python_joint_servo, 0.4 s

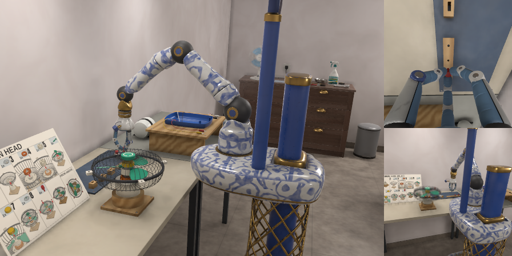R joints 12 45 13 91 -13 44 35, 583 -26 86, 2 0 -100, 87 -49 2, 7, tips 0 -11 145, 10 6 146, -10 5 146. Torso joints 574. Base. Camera -200 1497 682, 28 -92 -28, -95 -30 4
arm.servo_j([0.204, 0.786, 0.221, 1.583, -0.220, 0.771, 0.617])
arm.gripper.move(0.007)
arm.move_thumb(0.000, -0.011, 0.145)
arm.move_index(0.010, 0.006, 0.146)
arm.move_middle(-0.010, 0.005, 0.146)
torso.move(0.574)
base.move(0.000, 0.000, 0.000)

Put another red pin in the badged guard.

arm.servo_j([0.153, 0.423, 0.241, 2.128, -0.332, 0.298, 0.582])
arm.gripper.move(0.022)
arm.move_thumb(0.000, 0.012, 0.130)
arm.move_index(-0.020, -0.011, 0.119)
arm.move_middle(0.021, -0.012, 0.119)
